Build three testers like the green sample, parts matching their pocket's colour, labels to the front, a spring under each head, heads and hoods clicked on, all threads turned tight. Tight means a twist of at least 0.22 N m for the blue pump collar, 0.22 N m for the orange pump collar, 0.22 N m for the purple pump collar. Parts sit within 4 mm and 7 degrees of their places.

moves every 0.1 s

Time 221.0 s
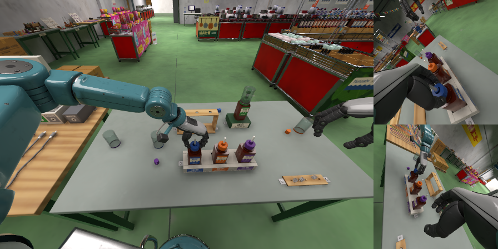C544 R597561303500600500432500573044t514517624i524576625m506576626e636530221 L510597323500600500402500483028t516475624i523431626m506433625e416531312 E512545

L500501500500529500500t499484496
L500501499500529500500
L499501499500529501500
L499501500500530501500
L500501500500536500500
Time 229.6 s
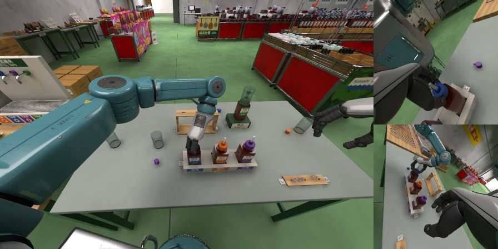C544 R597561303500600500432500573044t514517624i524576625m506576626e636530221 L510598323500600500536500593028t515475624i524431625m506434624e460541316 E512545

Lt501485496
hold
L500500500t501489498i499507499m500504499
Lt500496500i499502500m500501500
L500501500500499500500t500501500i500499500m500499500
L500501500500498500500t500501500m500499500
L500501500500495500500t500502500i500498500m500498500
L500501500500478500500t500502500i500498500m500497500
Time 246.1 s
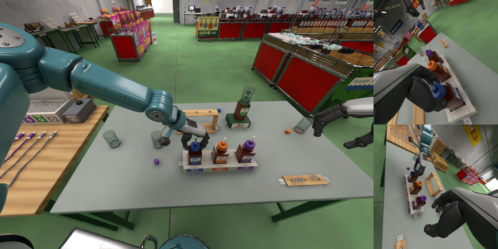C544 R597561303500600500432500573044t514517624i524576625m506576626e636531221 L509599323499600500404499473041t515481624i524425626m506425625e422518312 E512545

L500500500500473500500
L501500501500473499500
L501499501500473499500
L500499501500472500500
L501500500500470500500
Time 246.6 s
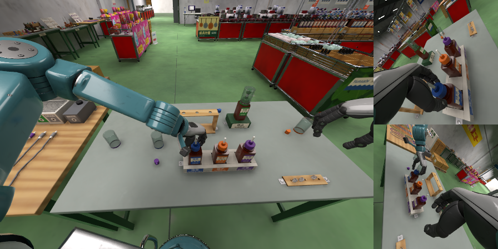C544 R597561303500600500432500573044t514517624i524576625m506576626e636530221 L509599323500600500429500429041t515481624i524425626m506425625e423524313 E512545

L501500500501468500500e523504506
L500500500500461500500
L500500500500455500500e539505507
L500501500500467500500
L500500500501486500500
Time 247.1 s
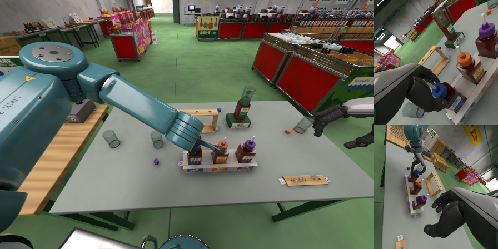C544 R597561303500600500432500573044t514517624i524576625m506576626e636530221 L509599323501600500484500401041t515481624i524425626m506425625e437526316 E512545

hold
Lt500498500i499503500m500502500
Lt500494500i499506500m500505500
Li500506500m500505500
Lt500495500i500506500m500505500
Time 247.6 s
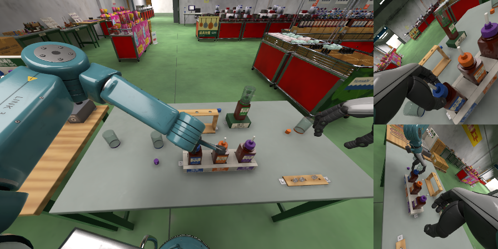C544 R597561303500600500432500573044t514517624i524576625m506576626e636530221 L509599323500600501485501401033t515477625i524429626m506430625e439526316 E512545

L500500500t500501500i500501500m500505500
Lt500501500m500505500
Lm500505500
Lt500498500i500502500m500501500
Lt501493499i500504499m500501499
Lt501489498i499506499m500503499
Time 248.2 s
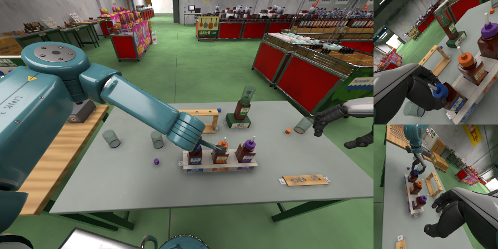C544 R597561303500600500432500573044t514517624i524576625m506576626e636530221 L510598323500600501485501401031t515478625i524430626m506434625e439526316 E512545

L500500500500502500500t501487497i499507498m500505498
L500500500499517501500e485496498
L500500500499536501500i499508498m500505498
L499500500500542500500e462496494
L499501500500538499500t500487497i499509498m500505498
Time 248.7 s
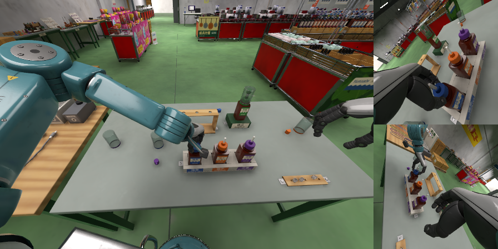C544 R597561303500600500432500573044t514517624i524576625m506576626e636530221 L510598323499600500446500416028t516476624i524431625m506435625e428524315 E512545

L500500500500533499500t500485497i499510498m500506498e478494493
L500500500500529500500t500484496
L500501499500527500500t500486496
L500501500499527500500t500489498i499508499m500504499
L499501500499528500500t500488497i499508498
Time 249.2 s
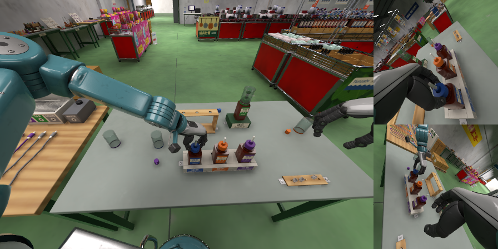C544 R597561303500600500432500573044t514517624i524576625m506576626e636530221 L510599323500600500410500457028t515476624i524431626m506435625e421521312 E512545

L499501500500527500500t500486497i499509498m500505499e501497500
L500501500501527501500t500485496i499510497m500506498
L500502500500528501500t500486497i499509498m500505498
L500502500500528500500t500485497i498510498m500506498
L499501499500528500500t500486497i498509498m500505498
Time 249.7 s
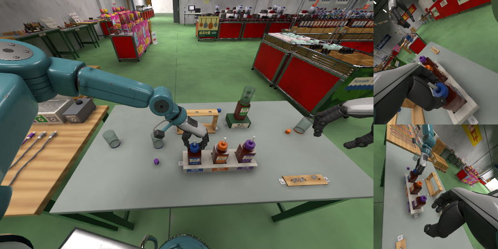C544 R597561303500600500432500573044t514517624i524576625m506576626e636530221 L510599323500600500400500506027t515476624i524431626m507436625e420526313 E512545

L499501499500528500500t501485496m499506498
L499501499499529500500t501484496i499510497
L499502499500535501500
L500502499500543501500m500506498e532515508
L500502499500549501500
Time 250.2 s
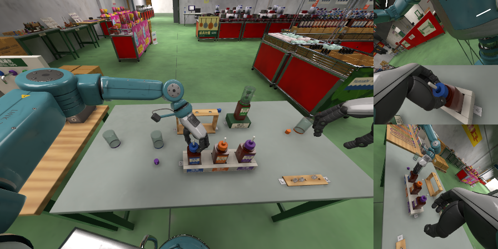C544 R597561303500600500432500573044t514517624i524576625m506576626e636530221 L510599323500600500422500563027t515475624i524431625m506436625e428538316 E512545

L500502500500552501500
L499502500500552501500e552505503
L499501499501552501500
L499501499501552501500e549496496
L499501500501551501500
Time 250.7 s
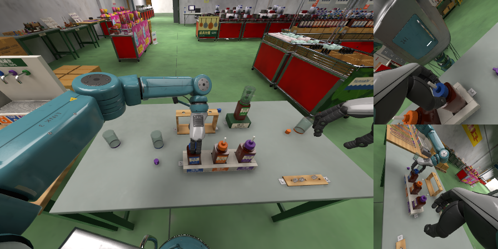C544 R597561303500600500432500573044t514517624i524576625m506576626e636530221 L510599323501600500506500600027t515475624i524431625m506436625e453540317 E512545

L499501500500535501500
L500501500500514501500
hold
hold
hold
Lt500487497i499509498m500505498
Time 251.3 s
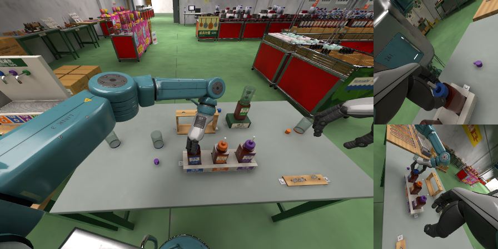C544 R597561303500600500432500573044t514517624i524576625m506576626e636530221 L510599323501600500536500593027t515475624i524431625m506436625e460540315 E512545

L499501500500499501500t500494499i499504499m500502499
L499501500500498501500t500501500i500499500m500499500
L499501500500495500500t500501500e497497501
L500501500500478500500t500501500i500498500m500498500e484498503
L500500500500460500500t501502500i500498500m500498500
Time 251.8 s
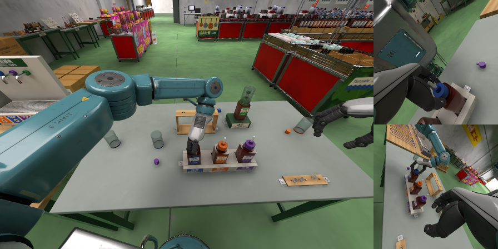C544 R597561303500600500432500573044t514517624i524576625m506576626e636530221 L510599323500600500522500598031t514478624i524430626m506434625e457539316 E512545

L499500500500451500500t501504500i500496500m500495500e456500505
L499500501500449499500t501505500i500496500m500492500
L500499500500448499500t500503500e450495500
L500499500499449499500t500501500
L500499500499450499500t500499500e457487494
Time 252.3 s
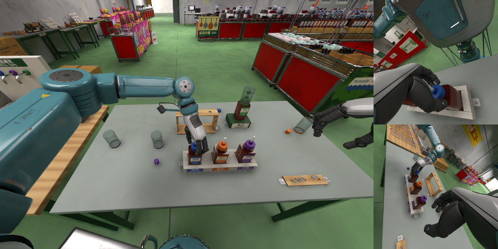C544 R597561303500600500432500573044t514517624i524576625m506576626e636530221 L509600323499600500435499576042t515482624i524425626m506426625e433538317 E512545

L500499500500453499500
L500499499500461499500
L501499500500469499500
L501500500500472500500e495475495
L500500500500473500500
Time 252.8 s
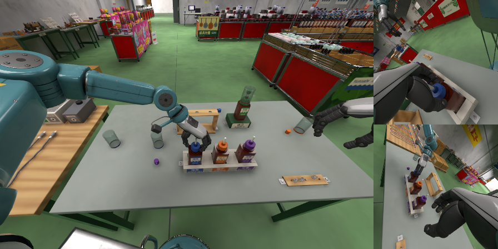C544 R597561303500600500432500573044t514517624i524576625m506576626e636530221 L510599323499600500401499516041t515481624i524425626m506425625e421527313 E512545

L500499500500474500500
L500499500500476500500e508469494
L500500499499476500500e504483496
L500500499499476499500e498503500
L500500500500475500500
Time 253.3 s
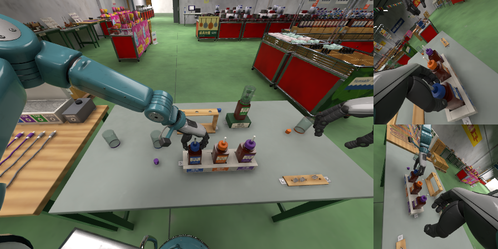C544 R597561302500600500432500573044t514517624i524576625m506576626e636530221 L509599322499600500404499471041t515481624i524425626m506425625e423516311 E512545

L500499501500473500500
L500501501500472500500
L501500501500472499500
L501499500501471499500e513507505
L500499500501469500500
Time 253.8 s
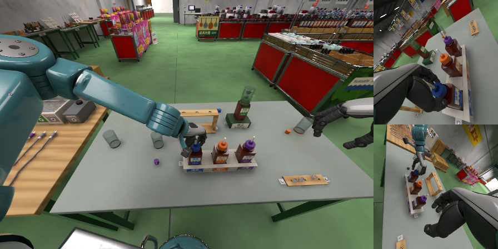C544 R597561303500600500432500573044t514517624i524576625m506576626e636530221 L509599323500600500431500428041t515481624i524425626m506425625e425523313 E512545

L501500500500464500500
L500501500499456500500e539504506
L500500500500462500500
L500500500501481500500
hold
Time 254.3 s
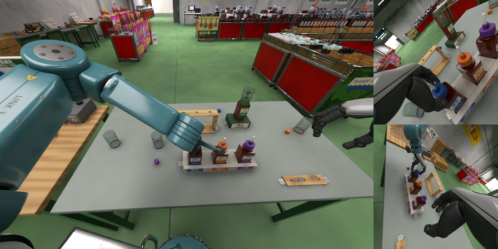C544 R597562303500600500432500573044t514517624i524576625m506576626e636531221 L510600323501600500484500401041t515481624i524425626m506425625e439525316 E512545

hold
Lt500495500i499506500m500504500
hold
Lt500495500i500506500m500504500
Lt500496500i500506500m500504500
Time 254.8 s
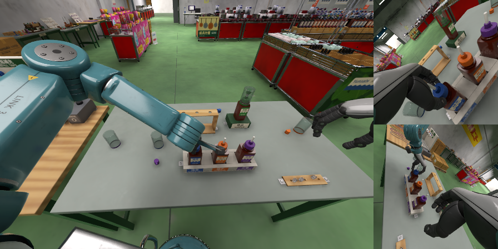C544 R597562303500600500432500573044t514517624i524576625m506576626e636531221 L510600323500600500485500401033t515477624i524430626m506429625e439525316 E512545

Lt500501500i500501500m500504501
Lm500504501
Lm500505500
Lm500506500
Lm500506500
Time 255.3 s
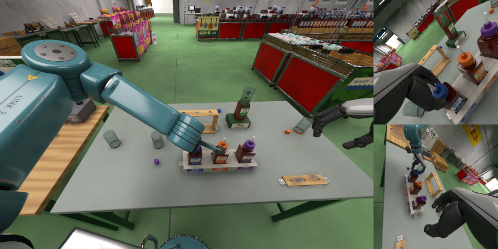C544 R597562303500600500432500573044t514517624i524576625m506576626e636531221 L510600323500600500484500401031t515479625i524430626m506435626e439525316 E512545

Lt500490498i499506499m500503498
Lt501481496i499510498m500506497
Lt502474493i499512497m500509495
L500500500500512500500t502479494i499510497m500508496
L500500500500533500500t502481495m500509496
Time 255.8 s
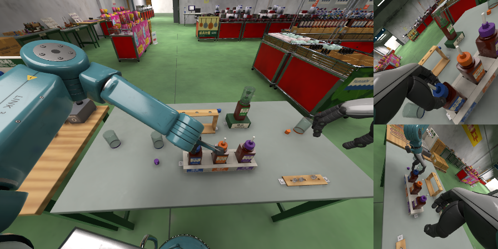C544 R597562303500600500432500573044t514517624i524576625m506576626e636531221 L510600323500600500478500403027t515476624i524432626m506436625e437525316 E512545

L500500500500544500500e462495494
L499500499500541500500t501479494i498512497m499510496
L500500500500534500500t501476493i498513496m499511495
L500500500500530500500t502474492i498515496m499512495
L500500500499530500500t501481495i499511497m500509497e492487495
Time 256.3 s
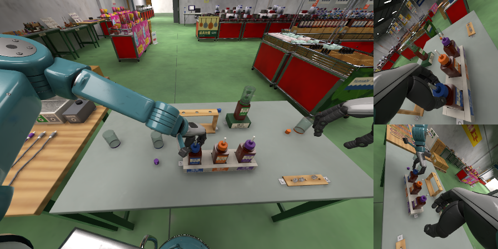C544 R597561303500600500432500573044t514517624i524576625m506576626e636530221 L510599323500600500420500440027t516476624i523432625m506436625e422522313 E512545

L499501500499529500500m500508497
Re500500501 L500501500500528500500t501480495m500509497e499492497
Re500500499 L500501500500527500500e499500500
L500500500500527500500t501479494i499512497e496517503
L500501500500529500500t501476493i498513497m500511496
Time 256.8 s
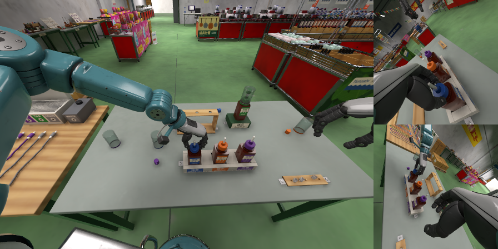C544 R597561303500600500432500573044t514517624i524576625m506576626e636531221 L510599323500600500401500487027t516476624i524432625m506436625e421521312 E512545

L499501499500530500500t501479494i499512497m500509496
L499501499500530500500t501476493i498513497m500511496
L500501499500531500500t502474492i498514496m500512495
L500501499500535501500t502475492
L499501500501540501500e526516507
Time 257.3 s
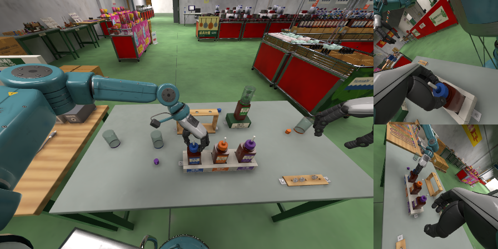C544 R597561303500600500432500573044t514517624i524576625m506576626e636530221 L510599323500600500410500543027t515476624i524432626m507436625e423536315 E512545

L499501500500547500500t502474492m499512495
L500501499500553500500t501475493m499511496e548510507
L500501500500555500500t500482495i499511497m499508497
L499501500501547501500t499479494i499513497m500509497
L498501499501526501500t498477493i499515496m500508497
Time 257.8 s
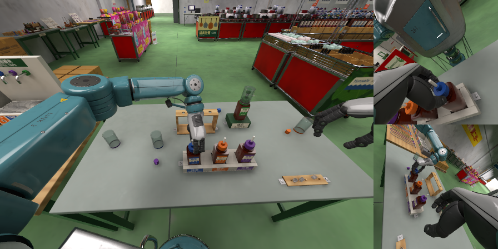C544 R597561303500600500432500573044t514517624i524576625m506576626e636530221 L510599323501600499478501597024t518474624i523431626m506439624e446542317 E512545

Lt498475492i499517495m500507497
L496500501500502501500
Lt497476492
hold
L496501500501504501500
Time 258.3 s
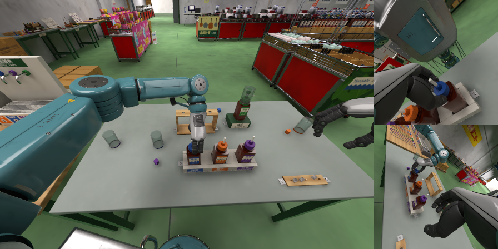C544 R597561303500600500432500573044t514517624i524576625m506576626e636531221 L510599323501600499485501599024t519474624i524431626m505440624e448542317 E512545

L496501500501512501500e509495499
L496500500501515501500t495476492i498518495
L496500501501510501500
hold
Lt502477493i498521494m500506498
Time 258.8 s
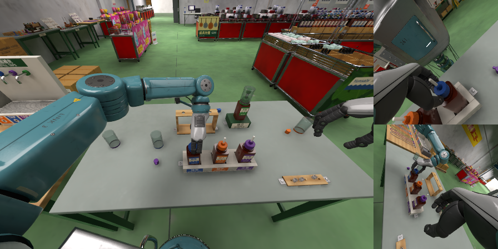C544 R597561303500600500432500573044t514517624i524576625m506576626e636531221 L511599322501600499500501600019t512470623i524431626m505442624e452541317 E512545

hold
L495500502501504501500
L494501502501512501500
L494501502501515501500t504478492
L494501502501510501500
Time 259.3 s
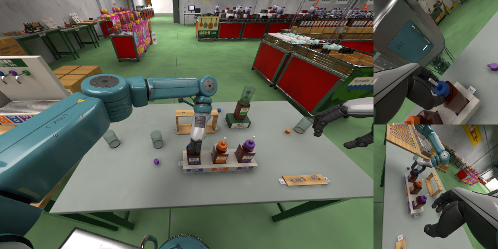C544 R597561303500600500432500573044t514517624i524576625m506576626e636531221 L511599322501600499513501599019t514471624i524431626m505444624e455541316 E512545

Lt503477492m501503499
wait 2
Lt501485496i499513497m500501500
Lt500497500i500502500m499500500
Lt500501500i500499500m500499500
Lt500501500i500499500m500498500
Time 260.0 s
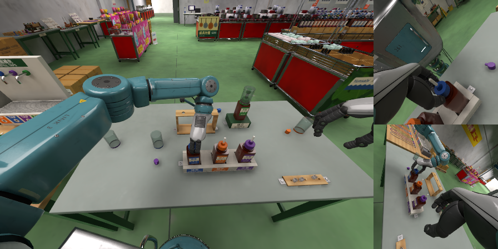C544 R597561303500600500432500573044t514517624i524576625m506576626e636531221 L511599322501600499516501599022t515473624i524429627m505444624e456541316 E512545

Lt500501500i500499500m500497500
Lt500502500i500498500m500496500
Lt500507500i500494499m501486501
Lt500511500i500491498m502478501
Lt501507500i500494499m502477501
Li500500499m501490500
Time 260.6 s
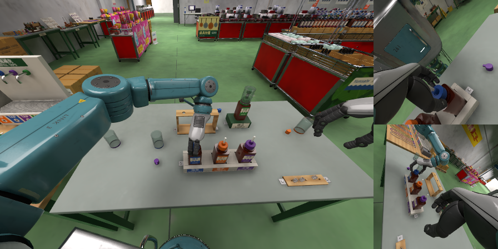C544 R597561303500600500432500573044t514517624i524576625m506576626e636531221 L510599323500600499516501599046t515482624i524420625m506423625e456541316 E512545

Li500503500m500500501
hold
R502503500500501500500t501505500i500496500m501495499 L500496500m500503500
R509512500500504500500i500490500 L500485500
R518522501500508500500i500495500m500495500 L500474500m500501500
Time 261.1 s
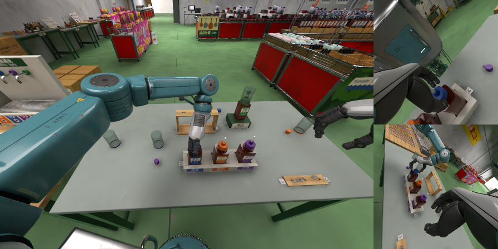C544 R598563303500600500433500575037t515520624i524573625m507572625e636531220 L510597323500600500516500599045t515483624i524423625m507423625e456540316 E512545

R526532502500512500500t500504500i500495500m500496500 L500466500e499480500
R530539502500515500500i500497500m500496500 L499466500500498500500
R532543502500516500500t500503500m500496500 L496472501500493500500
R533543502500516500500t500503500 L492479502500488500500
R533543503500516499500t500501500i500499500m500499500 L488483502500485500500
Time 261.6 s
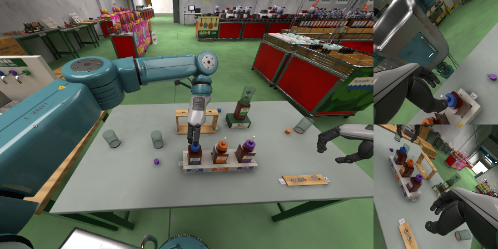C544 R614584304499600500456500590027t515525624i524567625m506567625e636537213 L508581323500600500507500600044t515483624i524423625m507424625e451531317 E512545

R532544503500516499500t501509499i499495499m500496499 L484486503500483500500
R531544502501516500500t500502500i499500500m500499500 L483488503499482500500e469491499
R530544502501516500500t500508498i499497499m500496499 L482490504499482500500
R529544502500516499500t499498501i501502501m500502501 L481490503500482500500
R524540502500514499500 L481491503500482500500
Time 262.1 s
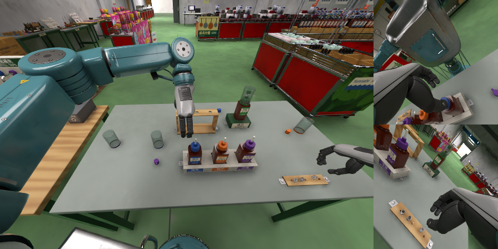C544 R631608305500600500484500599018t515531623i523564625m506564625e636541213 L498575325500600500474500596044t515483624i524423625m507424625e434528316 E512545

R516531501500510499500 L481491504500481500500
R509521500500507500500i500501500m500501500 L481491504499482500500
R504510500 L480491504499482500500
L480492503500482500500e469494489
Re500497501 L480492503500482500500e470493489
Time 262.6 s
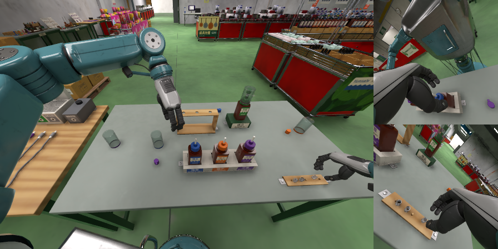C544 R636618305500600500495500600024t515527625i524566626m506566625e637542215 L488570327500600500442500582044t515483624i524423625m507424625e417526312 E512545

L481492504500482500500
L481493504500482500500
L480493504500482500500
L480493504500482500500
L480493503500482500500
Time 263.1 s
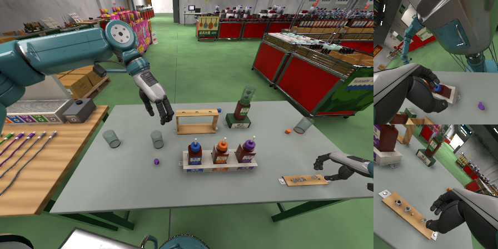C544 R636618306500600500495500600024t515527625i524566626m506566625e637541216 L477566329500600500418500557044t515483624i524423625m507424625e403525304 E512545

L480493503500482500500
L480493504500482500500e479497482
L480494504499482500500e479496481
L480494504500482500500
L479495504500482500500
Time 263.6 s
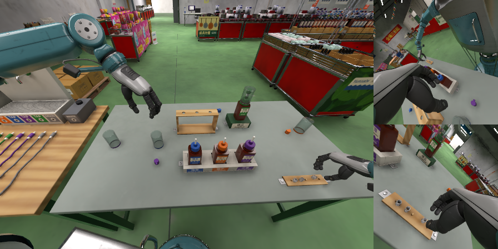C544 R636618306500600500495500600024t515527625i524566626m506566625e637541216 L466562331500600500404500526044t515483624i524423625m507424625e391524294 E512545

L479495504500482500500
L480495504500482500500
L480495503500482500500
L479496504500482500500
L479497504500482500500
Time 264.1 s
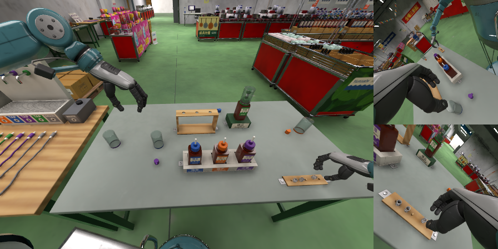C544 R636618306500600500495500600024t515527625i524566626m506566625e637541216 L455560333501600500400501492044t515483624i524423625m507424625e382527284 E512545

L479498504500482501500
L480500504500482501500
L483505503500484500500
L488506502500487500500
L494504501500493500500
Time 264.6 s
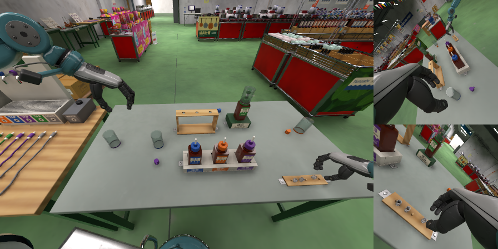C544 R636618306500600500495500600024t515527625i524566626m506566625e637541216 L446561334500600500407500462044t515483624i524423625m507424625e376530276 E512545

hold
hold
R500504500
R500509500
R500514500
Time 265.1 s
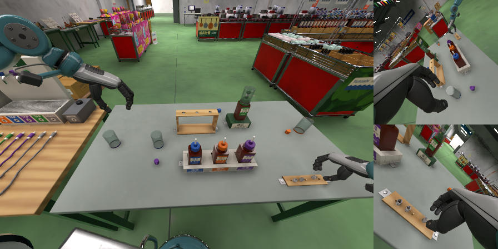C544 R636620306500600500495500600024t515527625i524566626m506566625e637541217 L445561335500600500408500461044t515483624i524423625m507424625e376530276 E512545

R500518500501500499500
R500517500
R500515500
R500510500
R500506500
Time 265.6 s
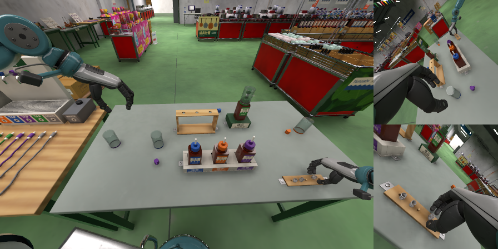C544 R636628306500600501495499600024t515527625i524566626m506566625e636543220 L445561335500600500408500461044t515483624i524423625m507424625e376530276 E512545

R500503500
hold
hold
Rt500504500i500496500m500497500
Rt500507500i500494500m500495500
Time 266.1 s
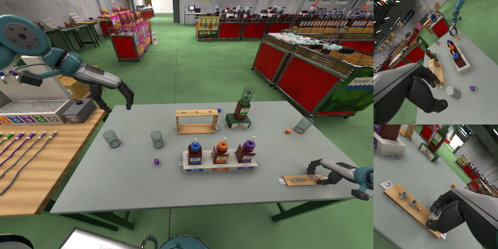C544 R636628306501600501495499600021t515529625i524565626m506565625e636543220 L445561335500600500408500461044t515483624i524423625m507424625e376530276 E512545

Ri500494500m500495500
Rt500506500i500493500m500495500
Rt500506500i500494500m500495500
Rt500506500i500493500m500495500
Rt500502500m500494500
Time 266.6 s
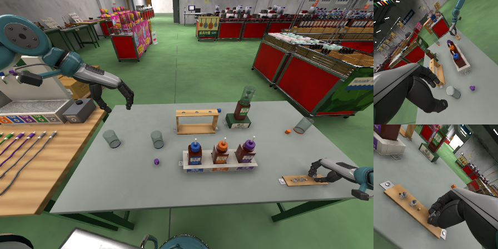C544 R636628306501600501495499600006t515536625i525556627m506558626e636543220 L445561335500600500408500461044t515483624i524423625m507424625e376530276 E512545

Rt501504498i499497498m500499499
Rt501509497i499496498m500498498
Ri499497498
R500499500
R500494500m500497499
